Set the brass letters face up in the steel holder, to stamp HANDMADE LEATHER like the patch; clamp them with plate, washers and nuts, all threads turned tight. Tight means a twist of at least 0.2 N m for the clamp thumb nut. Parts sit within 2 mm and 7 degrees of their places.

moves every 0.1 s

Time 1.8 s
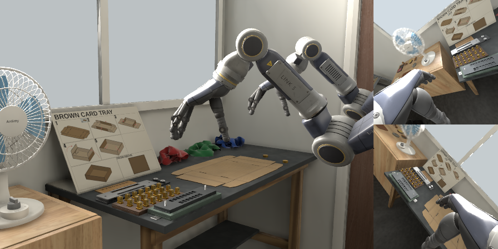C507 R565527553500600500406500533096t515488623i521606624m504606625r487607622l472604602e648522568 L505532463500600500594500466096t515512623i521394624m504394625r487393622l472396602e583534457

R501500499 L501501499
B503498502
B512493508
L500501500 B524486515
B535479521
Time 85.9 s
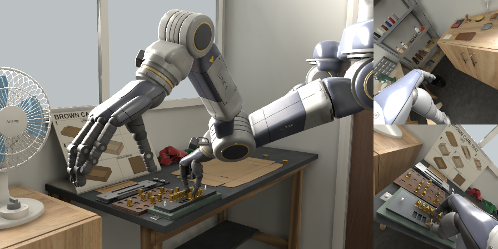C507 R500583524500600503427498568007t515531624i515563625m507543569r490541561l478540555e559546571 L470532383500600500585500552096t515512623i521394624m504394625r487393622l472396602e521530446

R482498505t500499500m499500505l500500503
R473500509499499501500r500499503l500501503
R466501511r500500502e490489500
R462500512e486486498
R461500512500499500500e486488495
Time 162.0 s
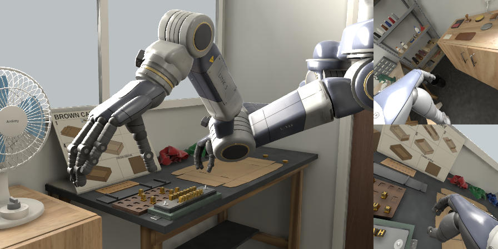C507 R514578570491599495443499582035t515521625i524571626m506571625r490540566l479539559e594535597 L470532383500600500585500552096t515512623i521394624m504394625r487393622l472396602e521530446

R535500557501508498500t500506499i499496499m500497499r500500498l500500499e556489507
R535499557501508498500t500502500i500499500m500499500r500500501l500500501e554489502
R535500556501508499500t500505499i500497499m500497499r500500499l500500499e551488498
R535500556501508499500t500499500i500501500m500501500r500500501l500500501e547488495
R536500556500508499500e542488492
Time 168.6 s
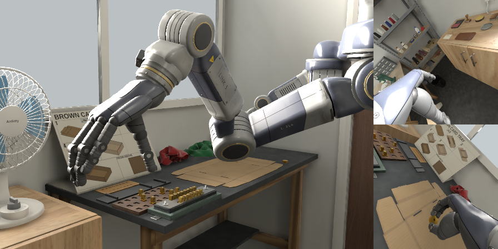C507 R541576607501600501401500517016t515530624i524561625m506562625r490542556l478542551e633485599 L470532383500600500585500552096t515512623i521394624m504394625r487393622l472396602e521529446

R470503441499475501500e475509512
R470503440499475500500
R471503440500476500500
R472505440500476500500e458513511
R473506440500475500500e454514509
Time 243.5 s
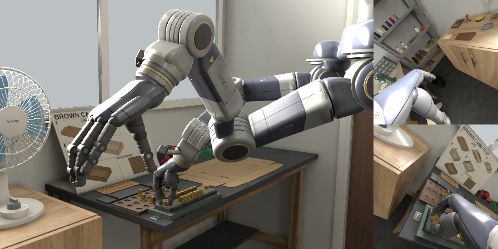C507 R482587505500600499433500574013t511534623i523559624m505565624r490541557l478541552e533512553 L470532383500600500585500552096t515512623i521394624m504394625r487393622l472396602e521530446

R501500503501512500500
Rt512533484r500502499
hold
hold
R502500503500510500500t515536481i497487494m500479490
R502500504500517500500i497486494
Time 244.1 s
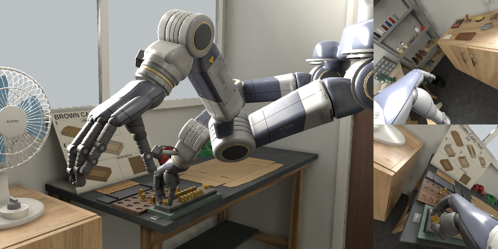C507 R482587505500600500442500582013t511534623i523559624m504565624r490543556l478542551e532514550 L470532383500600500585500552096t515512623i521394624m504394625r487393622l472396602e521530446

R502501503500512499500t514537480
R502500503i497485493
Re499496499
hold
hold
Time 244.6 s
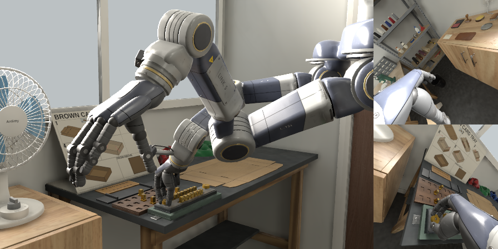C507 R482587505500600500450500587013t512534623i523559624m503564624r490543556l478542551e532514547 L469532383500600500585500552096t515512623i521394624m504394625r487393622l472396602e521530446

R502500503500507500500
R502500503500511500500
R502500503501513500500
R503500503501512500500
R503500503500508500500
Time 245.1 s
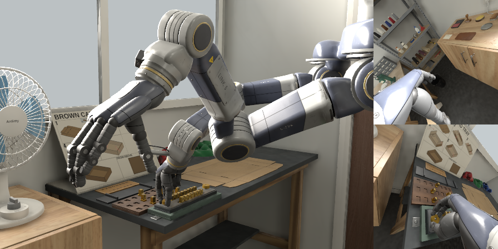C507 R482587505499600500464500593013t512534623i523560624m503564624r490543556l478542551e531515544 L469532383500600500585500552096t515512623i521394624m504394625r487393622l472396602e521530446

hold
Rt514537480i497483493
hold
R502500503500503499500
R502500503500510499500
R503500503501517500500
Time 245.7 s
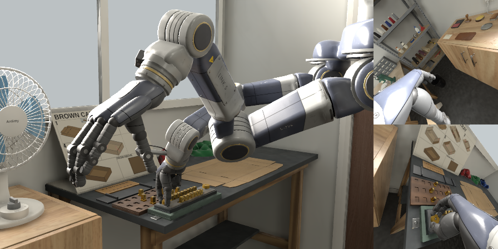C507 R481587505500600499471500596013t513534623i524559624m503564624r490543556l478542551e531516542 L470532383500600500585500552096t515512623i521394624m504394625r487393622l472396602e521530446

R503500503501520500500
R505500502500519499500t497531483i497485494m502479491e498501485
R506500498499512499500t494520489
Ri499483493m500485493
Rt494520488i499482493m497484492
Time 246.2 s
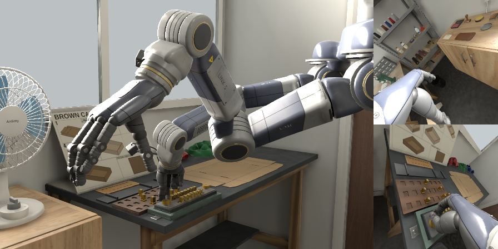C507 R481587508500600501497499600000t528553617i522556623m508556623r490543556l478542551e531517537 L469532383500600500585500552096t515512623i521394624m504394625r487393622l472396602e521530446

R504500494499500500500t494521487
Rt493522487i495480492m495483492
Rt493522486i495479490
R503500494t493523486i495478490m495483491
R504495494t493523485m496482490
R505489494t495522486
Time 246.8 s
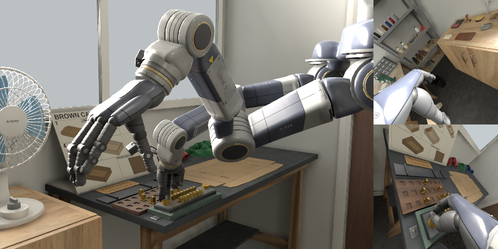C507 R482587508500600501497499600000t528554618i526558626m507554624r490543556l478542551e531517537 L469532383500600500585500552096t515512623i521394624m504394625r487393622l472396602e521530446

R504491494t493512494i495485494m498490494r500499502l500499501
Rt491488504i498499498m500506499r500499504l501498503
Rt489472507i499511500m501524507r500496507l501498507
R500500500t488471506i500512500m501523506r500498507
Rr500499505
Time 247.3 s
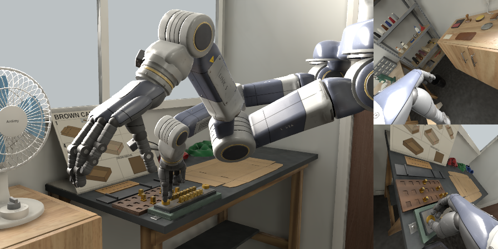C507 R482584506500600500496500600021t518531624i524567625m506566625r490540563l479539558e530516537 L470532383500600500585500552096t515512623i521394624m504394625r487393622l472396602e521530446

Rr500500502l500500502
Rt499498500r500500502
hold
hold
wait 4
R502500501
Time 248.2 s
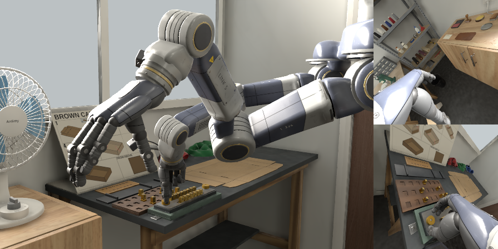C507 R482584506500600500496500600032t515523624i523570625m507570625r490540566l478539559e530516538 L470532383500600500585500552096t515512623i521394624m504394625r487393622l472396602e521530446

hold
hold
hold
R501496500
R502492501500499500500t500499500
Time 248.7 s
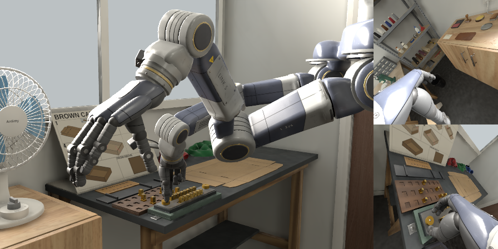C507 R483583506500600500496500600032t515523624i523570625m507570625r490540566l478539559e530516538 L470532383500600500585500552096t515512623i521394624m504394625r487393622l472396602e521530446

R506494506500495500500
R511498512500489500500
R516500520500483500500e507494537
R520501525500478500500e511491545
R524501529500473500500e517488552
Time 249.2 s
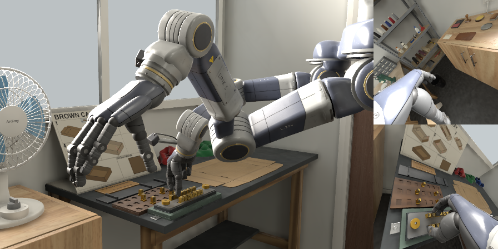C507 R490582516500600500466500594033t515523624i523570625m507570625r490540566l478539559e533513554 L470532383500600500585500552096t515512623i521394624m504394625r487393622l472396602e521530446

R527500532500470500500
R528500533500469500500
R528501532500468500500e536483552
R528501532500468500500e542478549
R528501532500469500500e548476546
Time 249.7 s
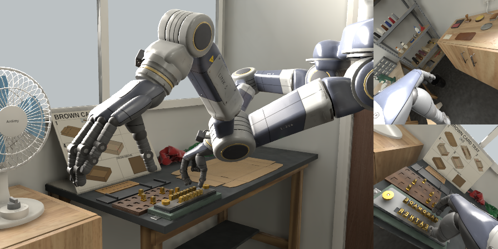C507 R504582535500600500419500558033t515523624i523570625m507570625r490540566l478539559e551504585 L470532383500600500585500552096t515512623i521394624m504394625r487393622l472396602e521529446

R525501528500472500500e548476537
R521500522500475500500
R515500516500481499500
R511501512500487500500
R506504506500493500500
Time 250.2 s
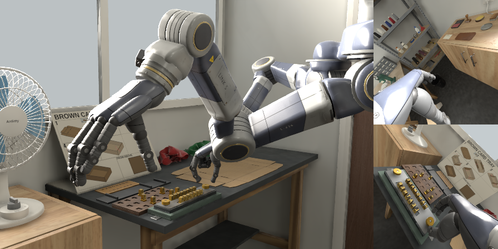C507 R513582545500600500403500524033t515523624i523570625m507570625r490540566l478539559e572494599 L470532383500600500585500552096t515512623i521394624m504394625r487393622l472396602e521530446

R502506501
R500508500
R500509500
R500509500
R501507500e497505498
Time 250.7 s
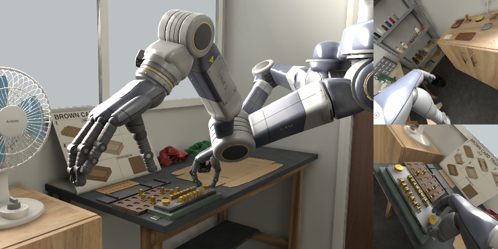C507 R513586545500600500403500523033t515523624i523570625m507570625r490540566l478539559e573497600 L470532383500600500585500552096t515512623i521394624m504394625r487393622l472396602e521530446

R501505500e498502499
R501503500e499499500
hold
hold
hold
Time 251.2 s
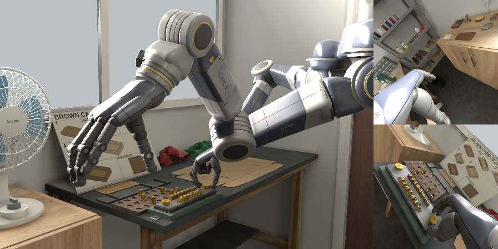C507 R513587545500600500403500524033t515523624i523570625m507570625r490540566l478539559e572497599 L470532383500600500585500552096t515512623i521394624m504394625r487393622l472396602e521530446

R500501499500508500500t500504500i500499500m500498500
R500501498500515500500t501512498i500495499m500494498r500501498l500500498
R500502497500517500500t500505499i500498499m500497499r500500499l501500500
R500502498500516500500t500498500i501500500m500501500r500500501
R500501499500510500500t500495501i500502501r500500501l500500501e491506495
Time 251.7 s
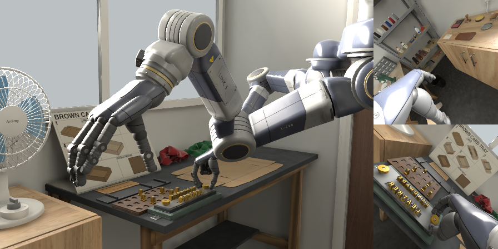C507 R513587544500600500412501548026t515527624i524568625m507568625r490540566l479539559e568504597 L470532383500600500585500552096t515512623i521394624m504394625r487393622l472396602e521530446

Ri500501501m500502501
Rt500497501
hold
Rt500501500
Rt501508498i500496499m500497499r500500499l501500499
Rt501514497i499493499m499494498r500500497l501500497
Rt501516496i499492498m499493498
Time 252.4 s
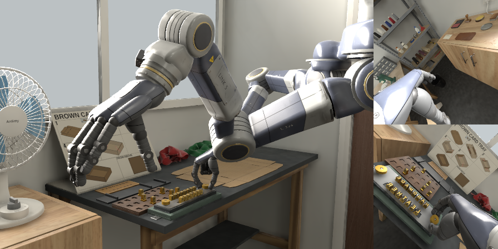C507 R513587544501600500412501548020t516530623i523565625m506566624r490540565l479539558e566504596 L470532383500600500585500552096t515512623i521394624m504394625r487393622l472396602e521530446

Rt499495501i500503501m500501501r500500501l500500501
Rt500502500i500499500m500499500
Rt502519494i499491498m500491497r500501500l500501500
Rt504535484i498482494m499484493r500500497l500500497
Rt504537481i498482493m499483492r500500497l501500497
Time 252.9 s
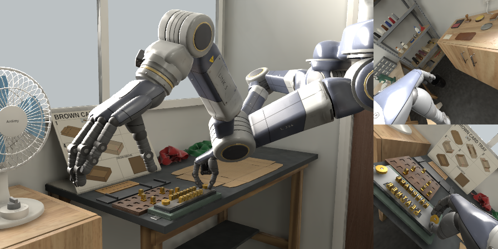C507 R513587544501600500412501548015t516533623i523562625m506564624r490541564l479540557e566504596 L470532383500600500585500552096t515512623i521394624m504394625r487393622l472396602e521530446

R500500501500505501500t504537481i497481493m500482492r500500497l501501498
R500500501500512501500m500481492r500500497l501501498
R500500501501517500500m500481491l500500498
R501501501501519500500i498482492r500500497l500500498e486510491
R501501502500519500500
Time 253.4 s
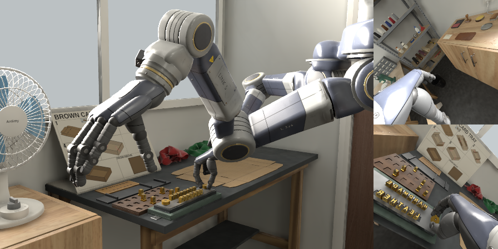C507 R513587544500600500425500566014t514533623i523560625m507564625r490540560l479540554e562509593 L470532383500600500585500552096t515512623i521394624m504394625r487393622l472396602e521530446

R501501502500519500500i498484493r500501497l500501498
R502501502500514500500
R502500502500507499500t510537481i497486494m497479490
Rr499501499l500501499
hold
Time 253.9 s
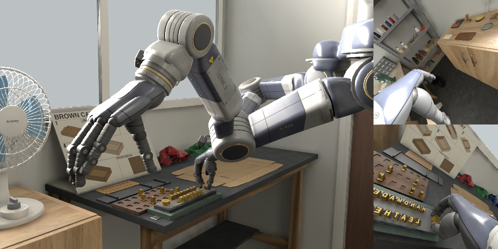C507 R512587544500600499439501579013t510533623i523558624m505565625r490541557l478541551e559513590 L469532383500600500585500552096t515512623i521394624m504394625r487393622l472396602e521530446

R503501503501501500500
Rt513537480r500501499
hold
R503500503500506500500t513538479m501478489
R503500503500514500500e494505495
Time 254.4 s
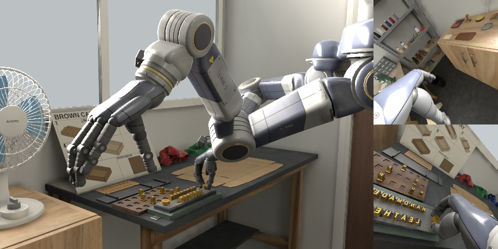C507 R512587544500600500441500581013t510534623i522558624m506565625r490543556l478542551e559513590 L470532383500600500585500552096t515512623i521394624m504394625r487393622l472396602e521530446

R503500503500514500500
R502500502500508500500t514538479i498485493m497477488r500501500
hold
Rt516538479i498486494m494476488
hold
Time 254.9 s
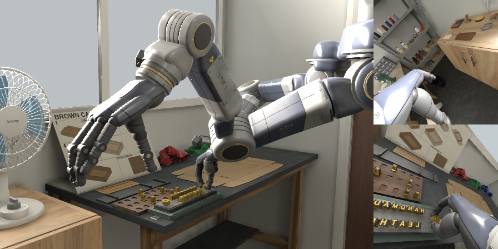C507 R513587544500600500452500588013t510534623i524558624m512565624r490543556l478542551e557515588 L470532383500600500585500552096t515512623i521394624m504394625r487393622l472396602e521530446

R502500501500497500500t509521492i498493497m495487494
R503500502500489500500t499500500i499500500m500499500
R503495502500488500500t499499500i499502500m501501500
R503486502501494500500t499498500i500502500m502502500
R505474500t499498499i500502499m501504499e502482505
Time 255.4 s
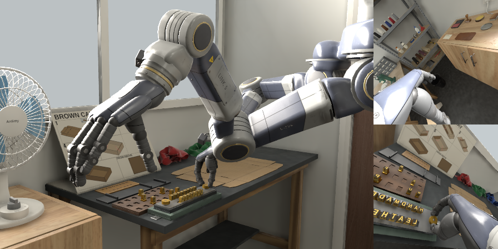C507 R513584545500600500441499581017t510531623i524560624m512567625r490543556l478542551e560512591 L470532383500600500585500552096t515512623i521394624m504394625r487393622l472396602e521530446

R509465498t501492500i500507500m500506500r500499502l500499501e503479505
R514461497t503493500i500508501m498503500r500498505l500500503e506479507
R521461496t504495501m496500501r500499504l500499504e507480507
R526462495t503498501i500504501m495499501r500498506l501497504e506472505
R527464495t502500501r500499505l501498505e505457502
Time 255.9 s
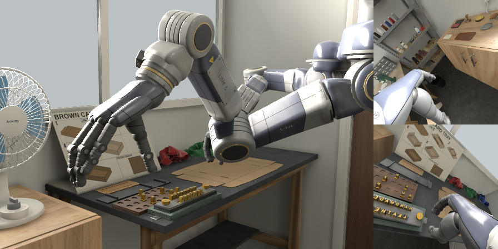C507 R522563544499600500441499581032t513523624i524569625m509571625r490541561l478540555e562499594 L470532383500600500585500552096t515512623i521394624m504394625r487393622l472396602e521530446

R524470495r500499504e505451498
R520478496t501500500l500500502e506469498
R513486497r500500501l500500501e504490501
R506495499499500499500r500500501l500500501
hold
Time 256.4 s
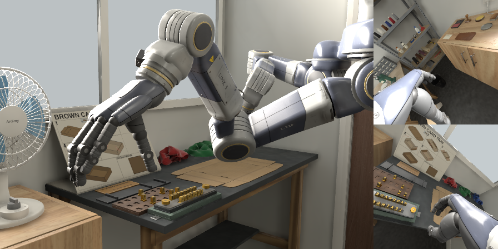C507 R531552542500600500441500581032t515523624i524570625m507571626r490540566l478539559e565486594 L470532383500600500585500552096t515512623i521394624m504394625r487393622l472396602e521530446

hold
hold
hold
hold
hold
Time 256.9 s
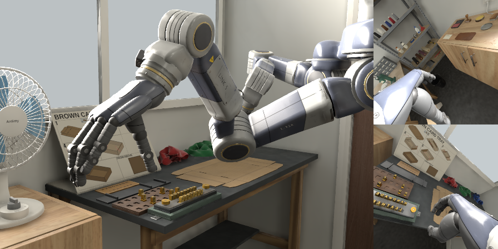C507 R531552542500600500441500581032t515523624i524570625m507571626r490540566l478539559e565486594 L470532383500600500585500552096t515512623i521394624m504394625r487393622l472396602e521530446

hold
hold
hold
hold
hold
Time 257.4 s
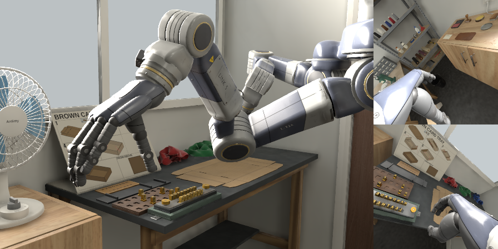C507 R531552542500600500441500581032t515523624i524570625m507571626r490540566l478539559e565486594 L470532383500600500585500552096t515512623i521394624m504394625r487393622l472396602e521530446

done
